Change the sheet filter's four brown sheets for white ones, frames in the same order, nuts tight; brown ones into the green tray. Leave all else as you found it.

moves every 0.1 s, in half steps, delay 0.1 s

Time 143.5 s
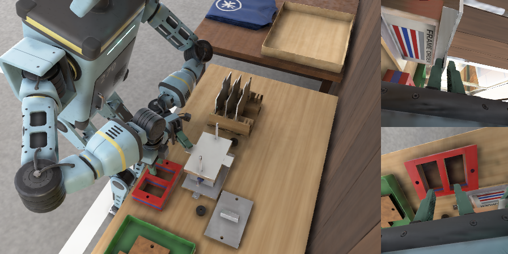C549 R467725397500600500539500592035e412658343 L494724416556501417501400500011e502706526

R500540500 L485498523
R500512500 L474492546
R500500500 L483456550e515488534
L504420542501498504500e533466529
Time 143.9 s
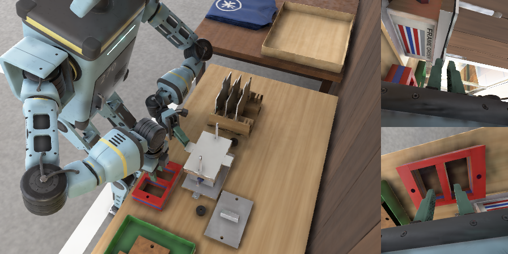C549 R467731397500600500540500592035e412661343 L490720424556501417501400499011e503706532

L536406532506494520500e543450529
L561412529511492533500e542446531
L574424526515490544500e528462534
L579438523516488550500e510486529
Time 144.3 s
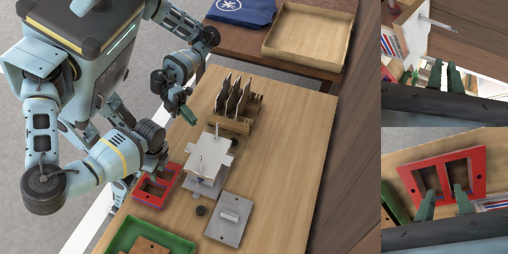C549 R467731397500600500540500592035e412661343 L502701430558520421523403492011e511696539

L581448523518488553500e500498518
L580454527518488553500e499502504
L578458537519490553503e496506497
L576472555521496557500e502496511
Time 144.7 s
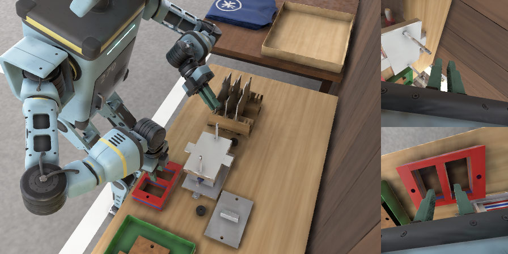C549 R467731397500600500540500592035e412661343 L519690437550552431560421484014e511696541

L572486574519500557503
L565504591519506555500
L559514600519510553503
L554516603518510553500
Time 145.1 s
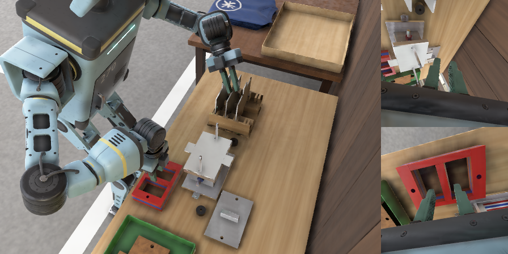C549 R467731397500600500540500592035e412661343 L534690456520577440585456472020e513689553

L552518603516510552503
L552522603516512552500
L546532591515512546500
L529552557510506529500
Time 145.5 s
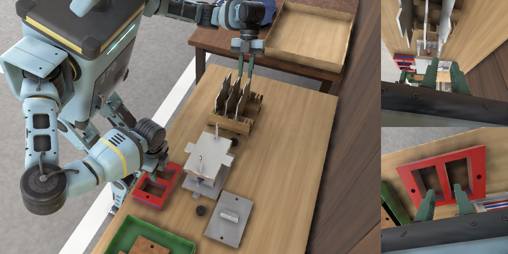C549 R467731397500600500540500592035e412661343 L545695478485585449592493461023e514684561

L511558525505502513500
L502536509
hold
hold
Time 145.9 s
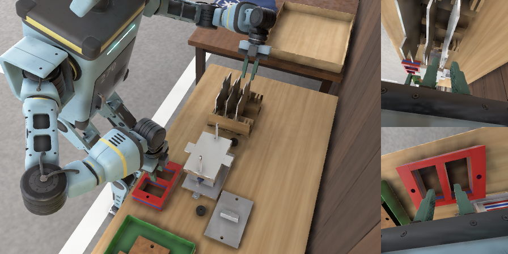C549 R467731397500600500540500592035e412661343 L547703481479585451592500460023e513686562

hold
R500518500 L496514489
R500534500 L492528480
R500542500 L491536476
R500538500 L490532478500502500500
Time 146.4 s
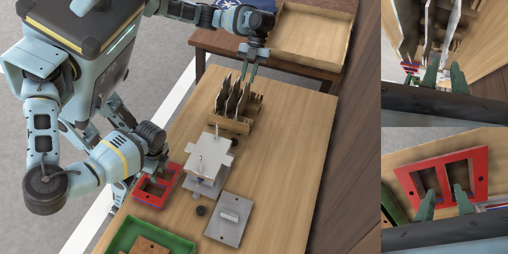C549 R467736397500600500540500592035e413663343 L546707478479585451592500461023e512689561

R498528500 L493522486
R500514500 L497512493
hold
hold
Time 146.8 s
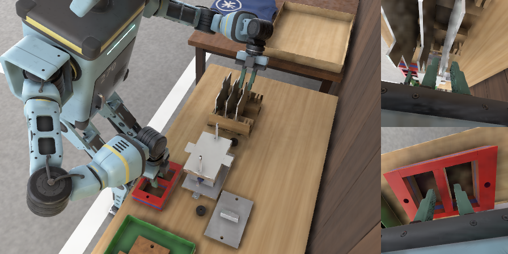C549 R467741397500600500540500592035e413665344 L545711476479585451592500460023e511690559

R500500500500500500465 L500500500500500500477
hold
hold
hold
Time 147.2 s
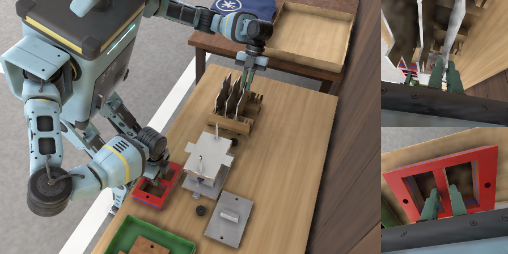C549 R467741397500600500540500592016e413665344 L545711476479585451592500460003e511690559

hold
hold
R500466500e501478496
R500430500
R500412500
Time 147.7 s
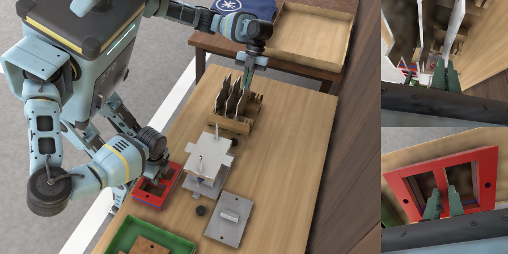C549 R467736397501600500540500592015e413661343 L545711476479585451592500460003e511690559

R500410500
R502408500
R504408503
R515408505
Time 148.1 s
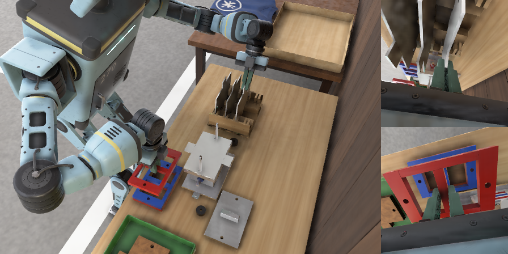C549 R467716397501600500540500592015e412654342 L545711476479585451592500460003e511690559

R532410511e535456509
R563424521e563460519
R590444531e587470533
R609466537e599482543
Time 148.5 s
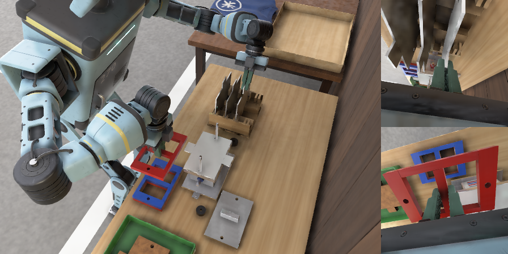C549 R476698400500600500540500592015e424646346 L544711476479585451592500460003e511690559

R618482539e603488554
R618490541e599496562
R613494538e587496563
R576510526e554500544
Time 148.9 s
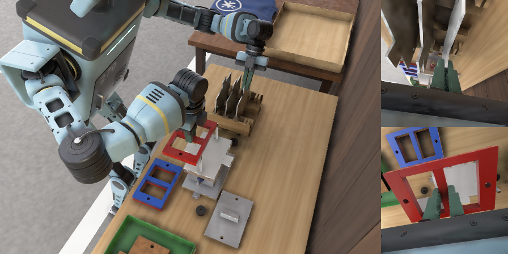C549 R501694409499600500540500592015e446644359 L545711476479585451592500460003e511690559

R536526512500500498500
R514526501
R506518499
R504508501
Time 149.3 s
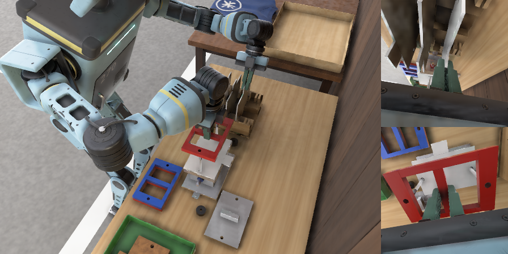C549 R510698412500600500540500592015e449646363 L545711476479585451592500460003e511690559

R502504502 L500500500
R502502500
hold
hold
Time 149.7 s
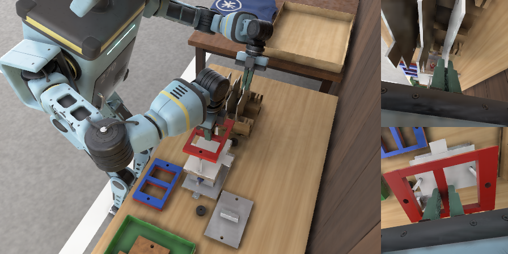C549 R510699412500600500540500592015e450646363 L545711476479585451592500460003e511690559

hold
R498500500
R498504500
R498506500
R500508500
